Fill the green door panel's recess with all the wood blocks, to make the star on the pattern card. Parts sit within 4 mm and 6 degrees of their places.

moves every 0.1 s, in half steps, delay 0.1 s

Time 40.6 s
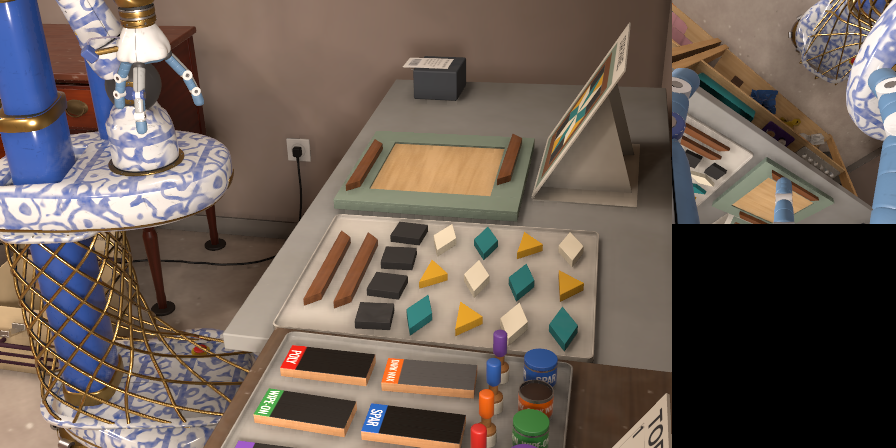C528 R408632620500600500506500600142t500418647i571541647m429541647e354565681

hold
R500496500
R500486500e500486500
R500472500e500470500
R500458500e500458500
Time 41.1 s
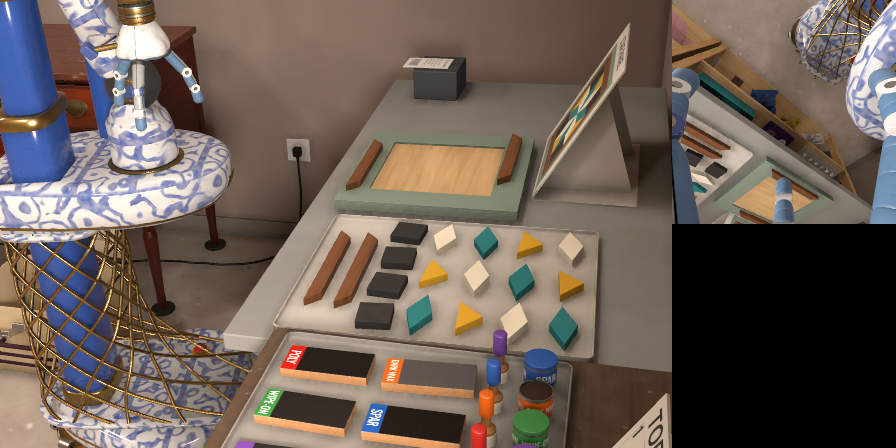C528 R408630620500600500506500600142t500418647i571541647m429541647e354564681

R500450500e500458500
R500448500e500458500
R500454500e500458500
R500460500e500458500
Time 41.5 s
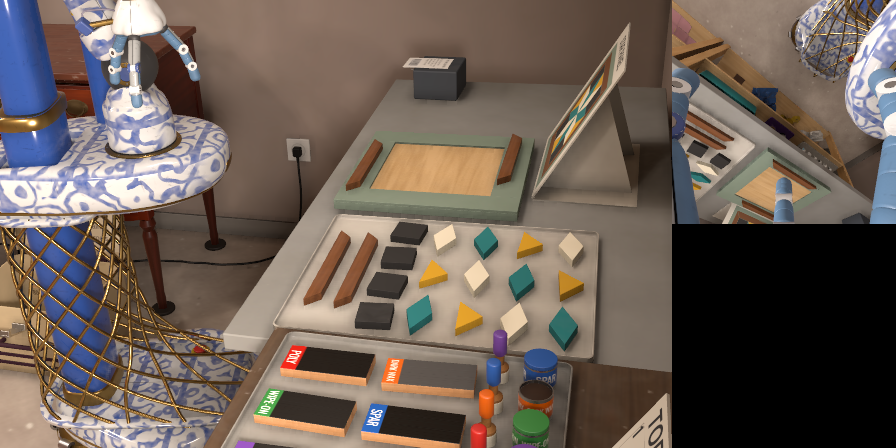C528 R408620620500600500506500600142t500418647i571541647m429541647e354555681

R500456500e500456500
R500456500e500456500
R500456500e500456500
R500458500e500456500
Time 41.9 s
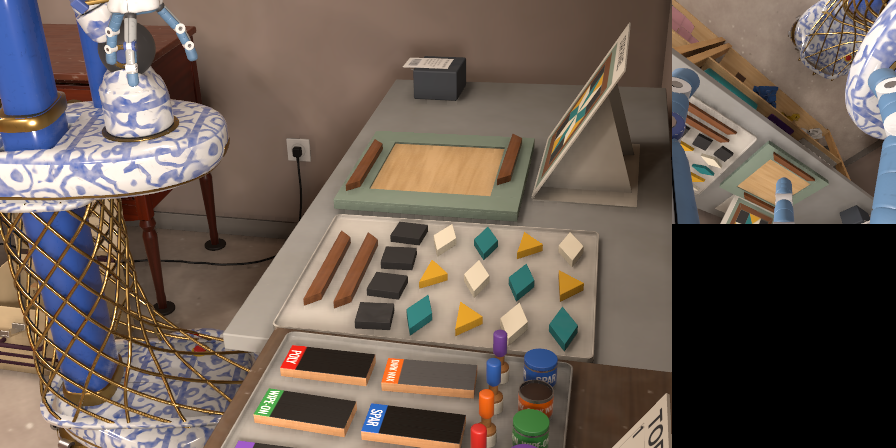C528 R408611620500600500506500600142t500418647i571541647m429541647e354546681

R500456500e500456500
R500458500e500458500
R500462500e500458500
R500472500e501458498
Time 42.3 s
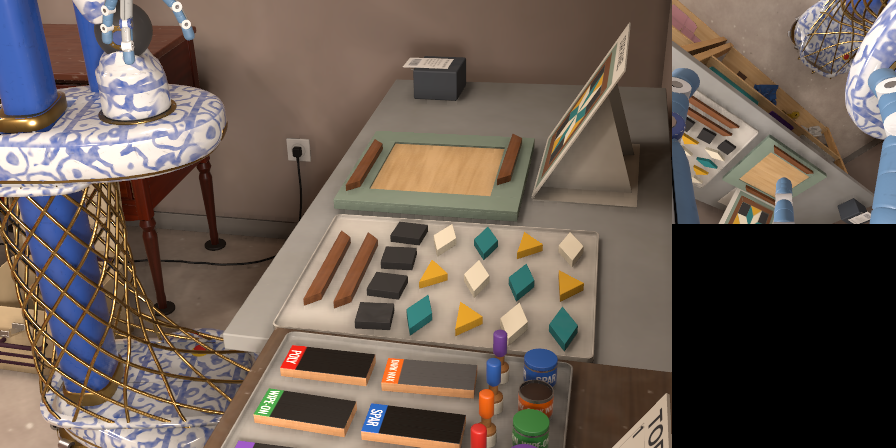C528 R408602620500600500506500600142t500418647i571541647m429541647e354537681

hold
hold
hold
hold
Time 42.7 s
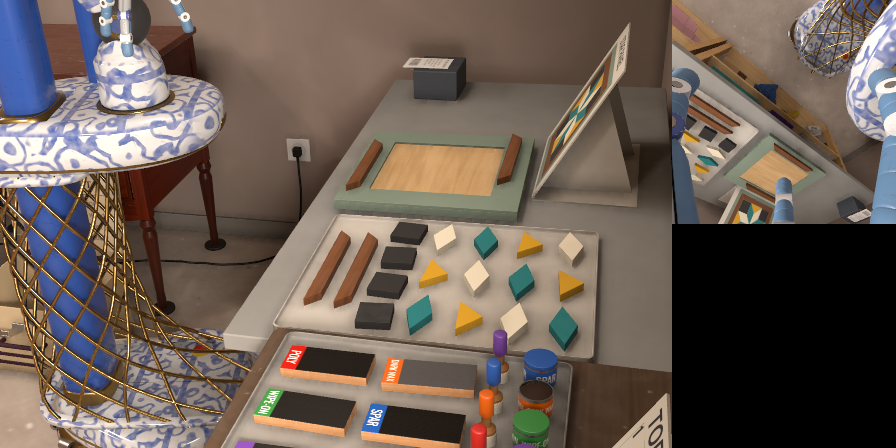C528 R408599620500600500506500600142t500418647i571541647m429541647e354532681

hold
hold
B503496498
B508489495
R503500497 B515480492
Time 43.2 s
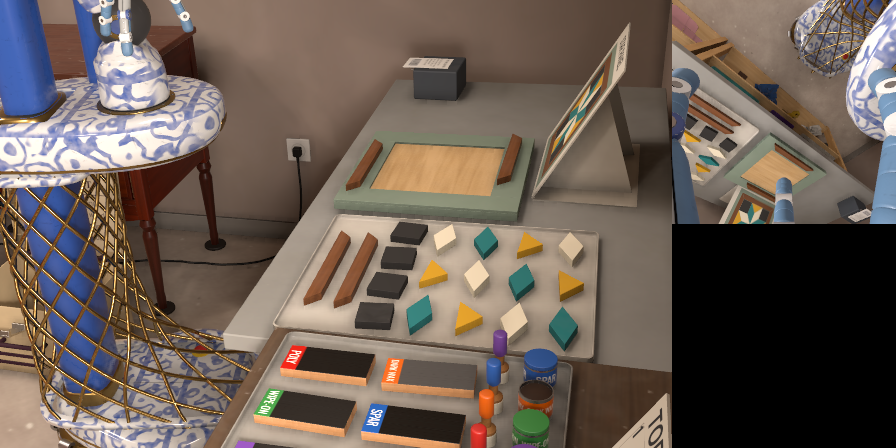C528 R408599619501600500506500600142t500418647i571541647m429541647e354532681

B522472489
B527464485
B531458482
B535453481
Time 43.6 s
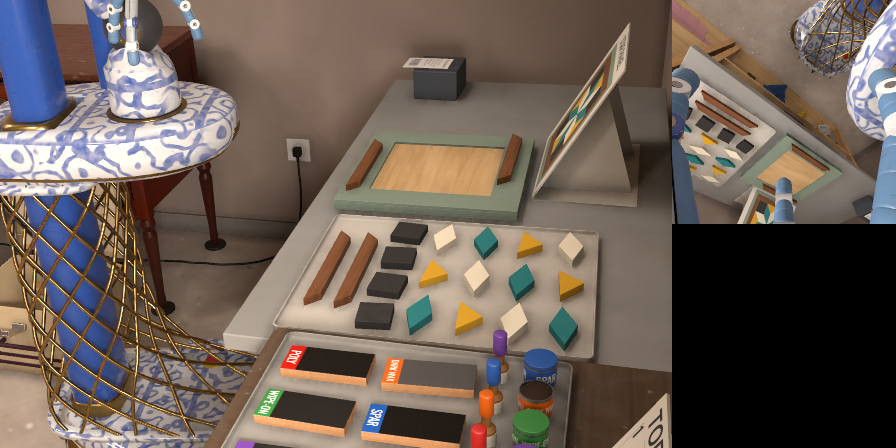C528 R415599604500600500510500600142t500418647i571541647m429541647e361532669

B538449479
B540446477
B541444477
B541444477
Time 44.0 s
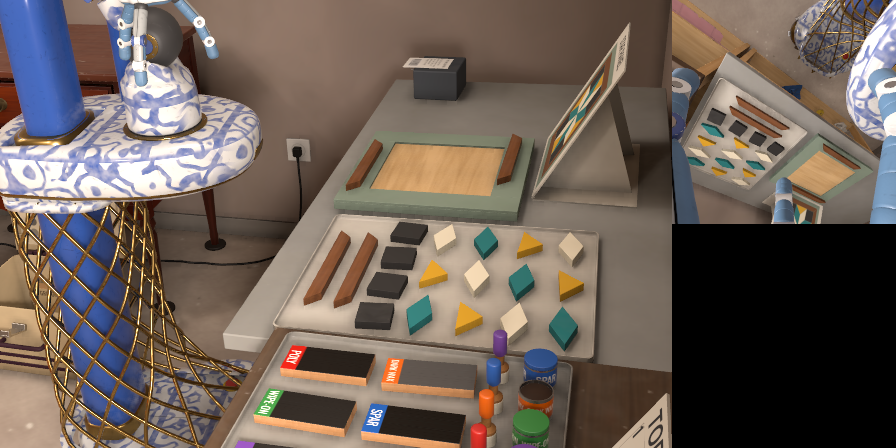C528 R423599578500600500516500599142t500418647i571541647m429541647e374532647

B540445477
B537450479
B534454481
B530460484
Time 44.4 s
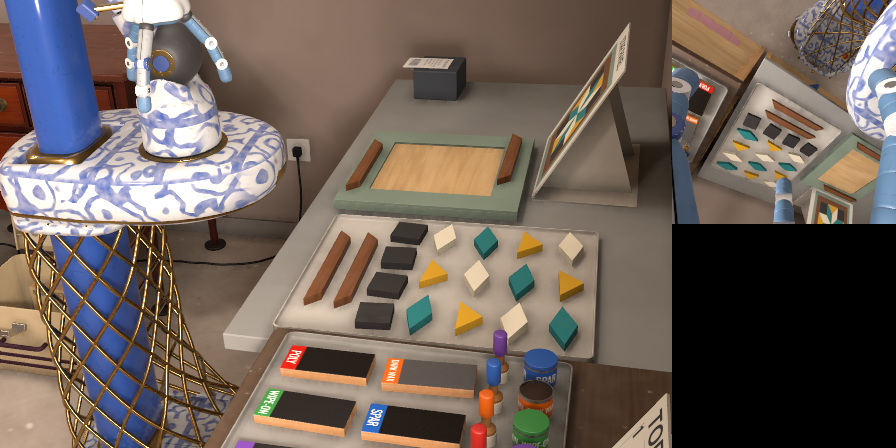C528 R431599551500600500522500597142t500418647i571541647m429541647e386532623

B526466486
B520474489
B514482492
B507490496
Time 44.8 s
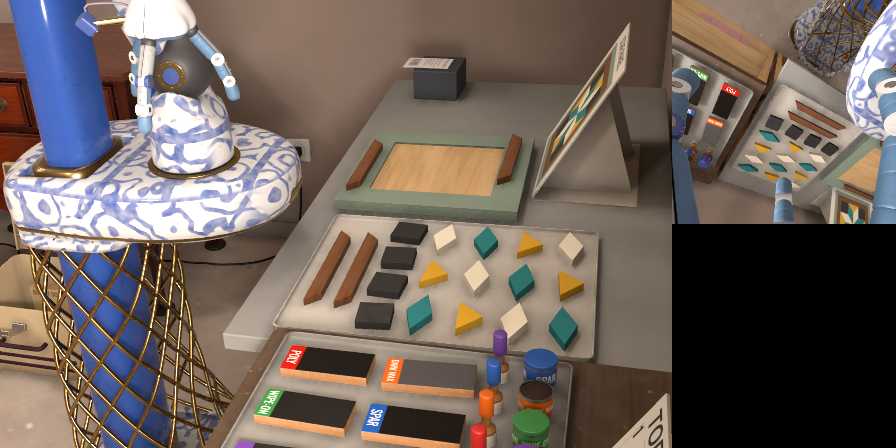C528 R434599534500600500526500597142t500418647i571541647m429541647e393532606

hold
hold
hold
hold
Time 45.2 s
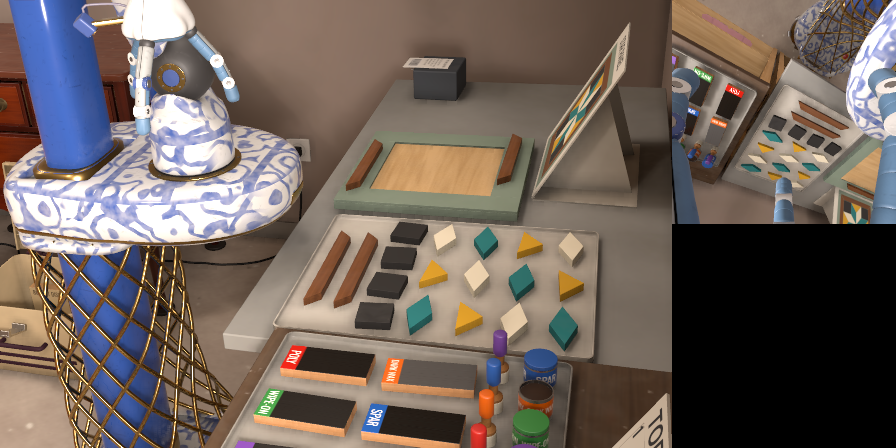C528 R434599533500600500527500596142t500418647i571541647m429541647e394532604

hold
hold
R512500502t500503500i497499500m503499500
R528500506500498500500t500509500i493496500m507496500
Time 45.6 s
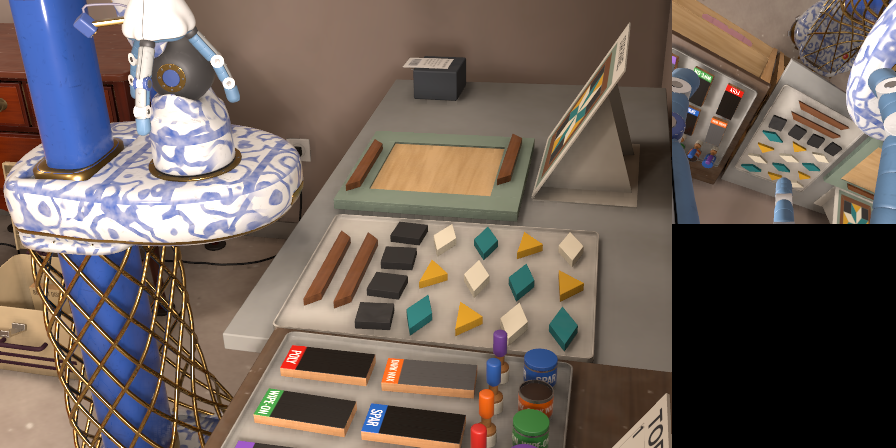C528 R435599533500600500527500596142t500418647i571541647m429541647e394532604

R552502515500494500500t500512500i490494500m510494500
R570504524500494500500t500510500i491494500m509494500
R590506534500492500500t500507500i491495500m509495500
R602510542500490500500t500506500i491495500m509495500
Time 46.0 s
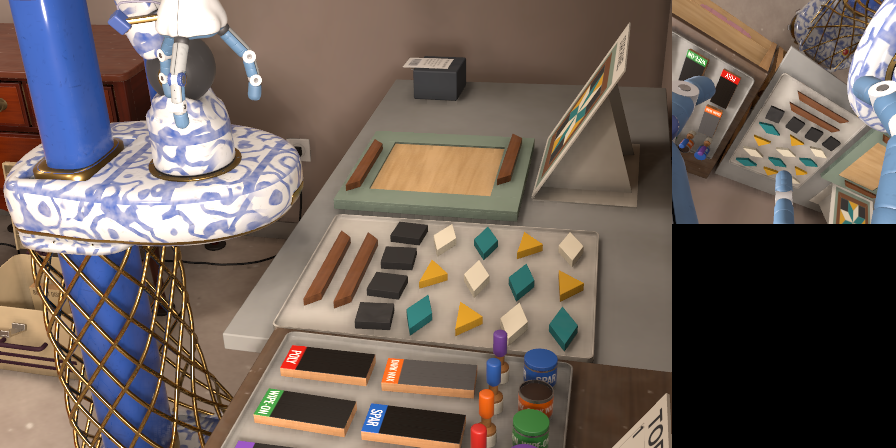C528 R447600537500600500523500597121t500431647i559534647m441534647e398531603

R604514552501490498500t500505500i491495500m509495500
R603516556501490498500t500506500i491495500m509495500
R600518559501490498500t500507500i491495500m509495500
R599522561501490498500t500508500i491495500m509495500
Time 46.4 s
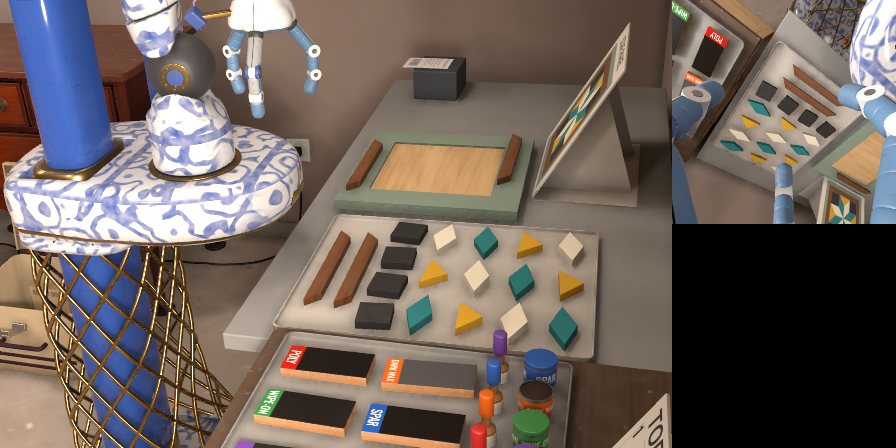C528 R469603548499600500516500599100t500439647i549528647m451528647e406528601

R596524564501490498500t500508500i490494500m510494500
R594526567501490498500t500508500i490494500m510494500
R592526568501490498500t500508500i490494500m510494500
R590528572501490498500t500508500i489494500m511494500
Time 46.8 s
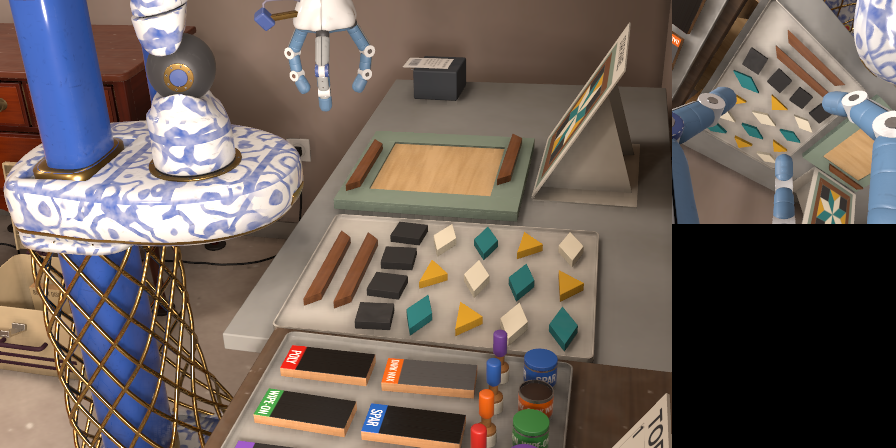C528 R489608562499600500508500600076t500449647i537521647m463521647e418527601

R589530572501490498500t500510500i494497500m506497500
R588532573501490496500t500512499i495497499m505497499
R586534577501490496500t500513500i497498500m503498500
R585534576501490498500t500502500i495497499m505497499
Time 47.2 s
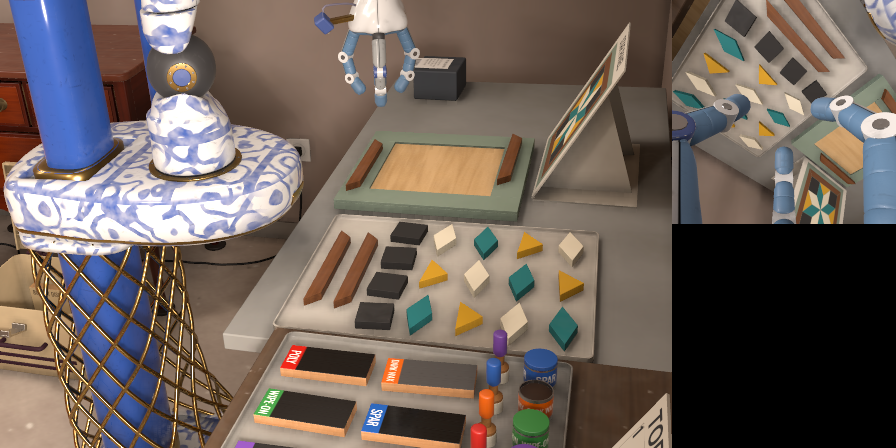C528 R507615578500600500501500600054t500462647i529517647m471517647e432527603

R584536578501488498500t500508497i486492495m514492495
R582536578501490498500t500504500i499500500m501500500
R578538576501490498500t500507499i495497499m505497499
R579540581501490498500t500500501i506503502m494503502
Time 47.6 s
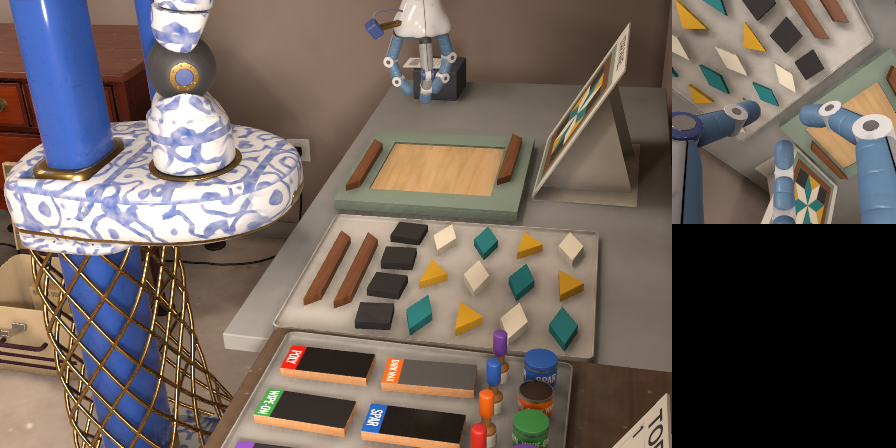C528 R524623595499600500493500600038t500470646i522513645m478513645e448529608

R576542582501490498500
R574542581501490496500i505503501m495503501e567534538
R574544581501490496500e567540542
R572546582501490498500
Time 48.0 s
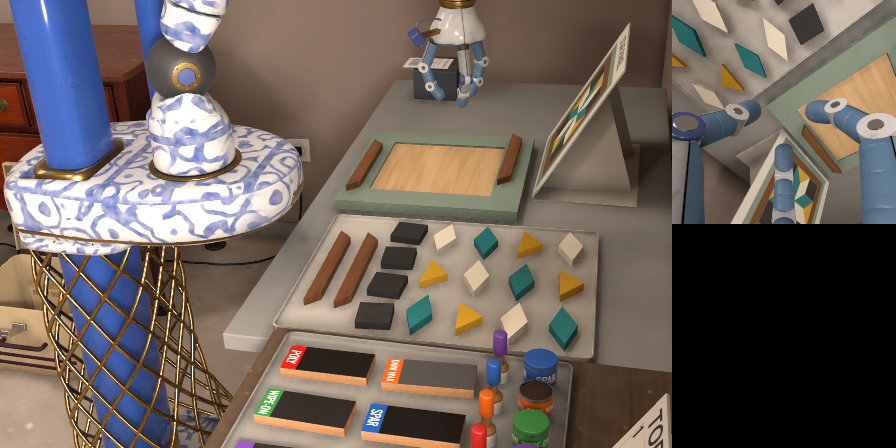C528 R540632613500600500486500599044t500469646i526515646m474515646e463536615

R570548582501490498500
R567550583501490498500
R567552583501492498500
R567554585501494498500
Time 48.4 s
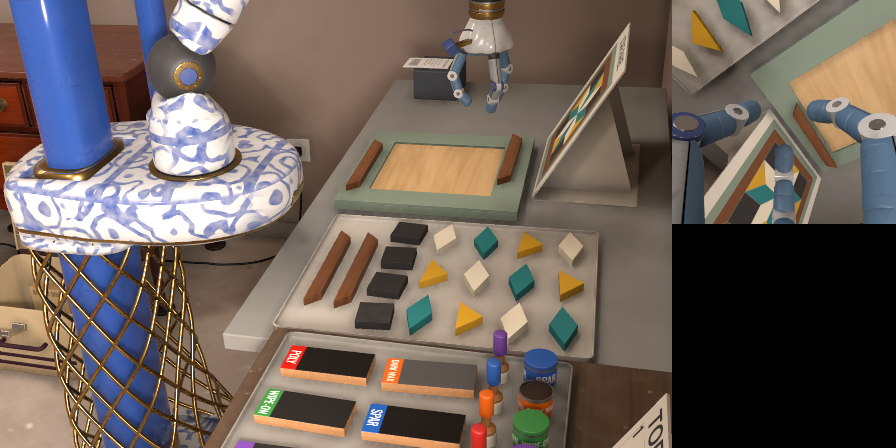C528 R553643631499600500479500598046t500469646i526515646m474515646e477547624

R561556583
R558560584
R556564585501500496500
R552570584
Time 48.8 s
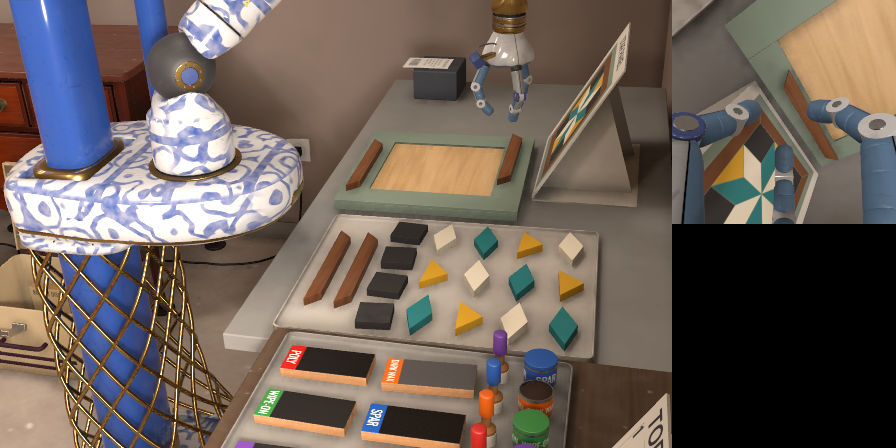C528 R566655649499600500477500597046t500469646i526515646m474515646e490563632

R543574580
R536578575
R522576562
R511566545
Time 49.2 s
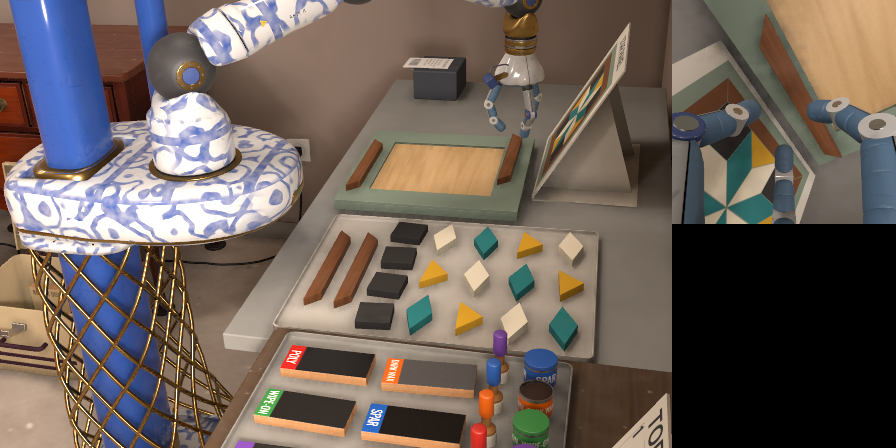C528 R573671665499600500477500597046t500469646i526515646m474515646e498586639

R502548529
R499530515
R498514506
hold
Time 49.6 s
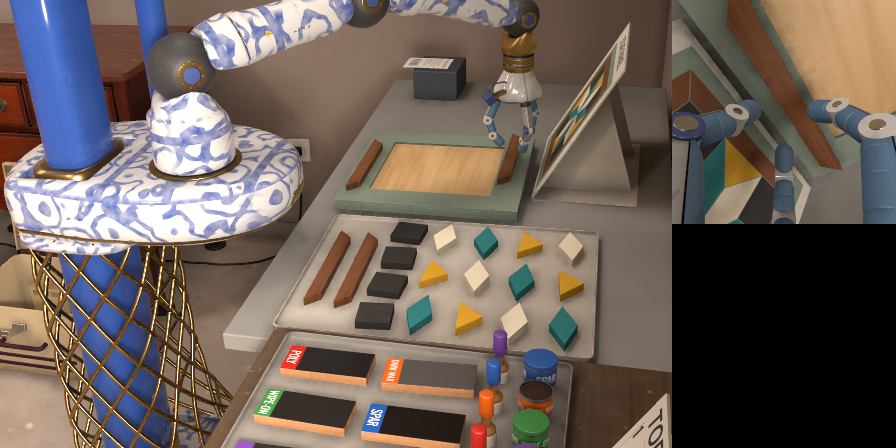C528 R574680671500600500477500597046t500469646i526515646m474515646e500597642

hold
hold
hold
R499512502
R499524504
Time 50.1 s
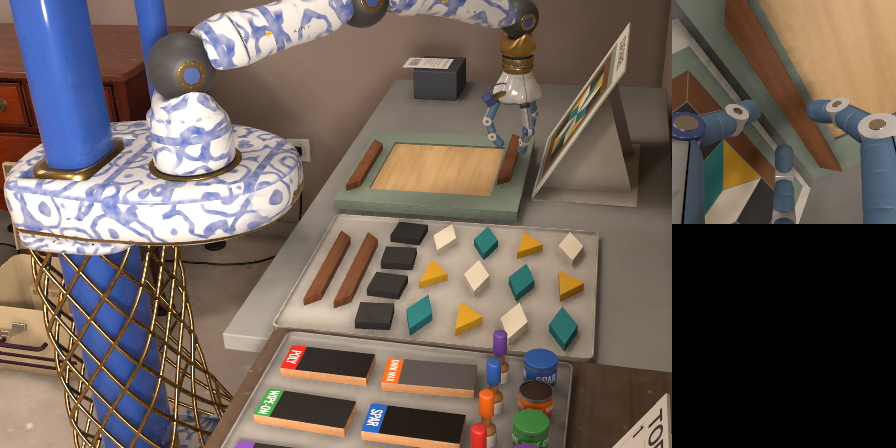C528 R574681671500600500477500597046t500469646i526515646m474515646e500597642

R499530504
R499528502
R498520499
R500510500t500502500i498499500m502499500
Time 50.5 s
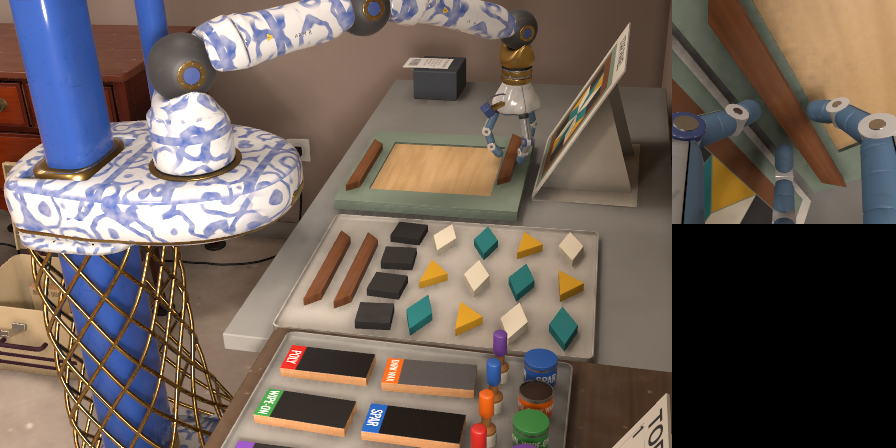C528 R573687672500600500477500597046t500469646i526515646m474515646e500601642

Rt500508500i493496500m507496500
R500500500t500501500i498499500m502499500
Rt500504499i495497498m505497498
Rt500503500i497498500m503498500
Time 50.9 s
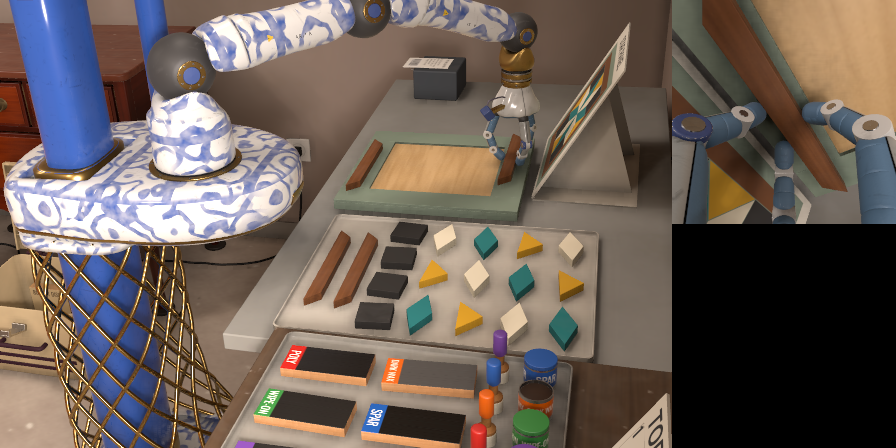C528 R573688672500600500477500597037t500473646i523513646m477513646e501602642

hold
Rt500503501i502501501m502499501
Rt500501499i498499499m501500499
Rt500503499i494497498m504498498
Rt500501499i495497498m503499499
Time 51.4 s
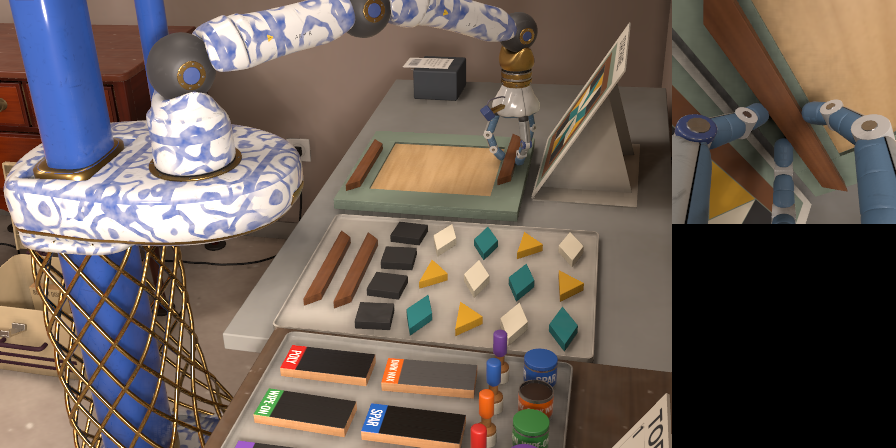C528 R573687672500600500477500597033t500477647i523513647m480511646e501601642

R500496500t500502499
R500482500
R500466500498502499500m503500499
R497460501498510499500
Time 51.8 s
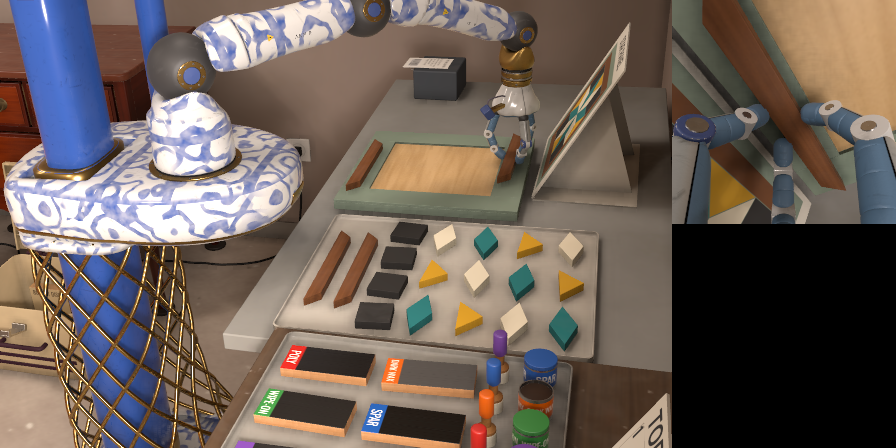C528 R573686672500600500477500597031t500477646i521513646m480510646e500601642

R494466504500520500500i495497499
R490476509502534501500e488478515
R484486513500550500500
R482494519500566500500t500502500i495496498m503500499
